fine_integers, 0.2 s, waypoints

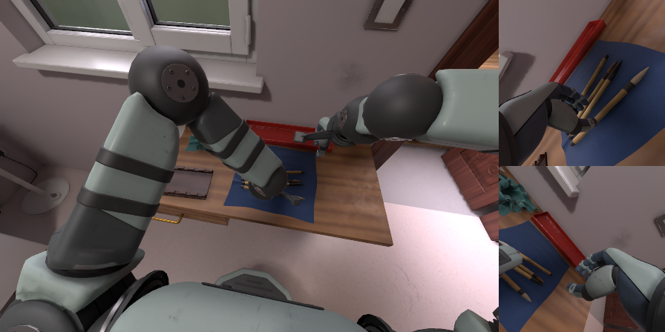R 459 -105 1043, -1 0 -100, 100 0 -1, 24, tips 13 22 104, 18 57 105, 3 59 105, -10 59 102. L 439 0 851, 1 0 -100, -100 5 -1, 26, tips 12 -20 105, 18 -59 105, 3 -59 105, -11 -59 103. Base. Head 10 55. Camera 125 11 1409, 56 10 -82, 17 -98 0
45874,-10508,104328,-22174,-22185,96,2365,1286,2181,10424,1759,5723,10502,343,5888,10486,-1041,5936,10228,43869,6,85136,-21669,22676,-92,2572,1210,-2044,10478,1782,-5881,10522,323,-5871,10521,-1102,-5870,10265,0,0,0,1753,9609

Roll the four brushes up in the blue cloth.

44609,-10835,101060,-22216,-22211,23,1647,1286,1981,10424,1759,5823,10502,343,5888,10586,-1045,5948,10233,43838,118,85275,-21597,22793,-97,2651,1226,-2030,10481,1779,-5889,10520,321,-5938,10517,-1099,-5877,10262,-7,-13,0,1755,9606
